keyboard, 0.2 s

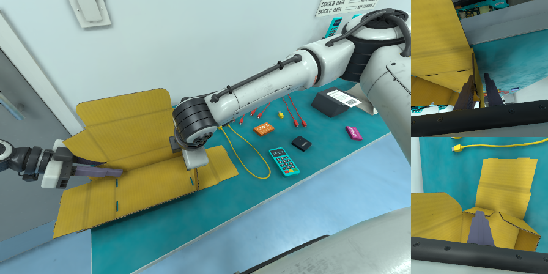R -60 412 328, -16 88 44, 30 47 -83, 0. L -283 459 303, 74 61 28, -35 0 94, 24. Base. Head -20 46. Camera 488, 0 72 69, 100 0 0

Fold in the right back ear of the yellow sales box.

L> f1 x24
